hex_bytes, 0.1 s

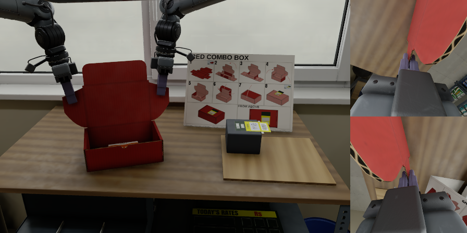R -55 374 1063, -15 98 -11, -16 9 98, 7. L -345 373 993, 19 98 -3, 31 -9 -95, 7. Base. Camera 561, -1 41 91, 100 1 0

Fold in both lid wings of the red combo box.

8097D08057C87F593FFEE8018397F782580B69EFF2800800800
